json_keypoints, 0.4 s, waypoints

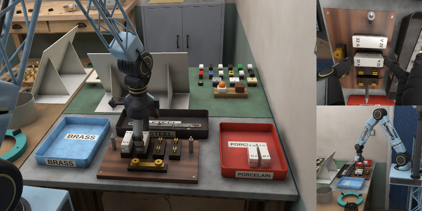R 560 -186 58, 0 0 -100, 100 6 0, 82, tips 0 -55 176, 30 124 157, 0 50 178, -30 124 157. Camera -278 -450 686, 84 20 -50, 20 -98 -6
{"arm": {"points": [559.8, -186.2, 178.3, 509.4, -189.1, 58.1, 610.8, -182.8, 58.4], "thumb": [0.0, -54.8, 176.0], "index": [30.3, 124.5, 157.3], "middle": [0.0, 50.1, 178.2], "ring": [-30.3, 124.5, 157.2]}}

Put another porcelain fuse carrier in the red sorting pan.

{"arm": {"points": [560.7, -186.2, 184.8, 520.0, -188.5, 64.7, 602.2, -183.5, 64.9], "thumb": [0.0, -22.1, 170.0], "index": [30.3, 114.1, 165.0], "middle": [0.0, -1.6, 162.2], "ring": [-30.3, 114.1, 165.0]}}
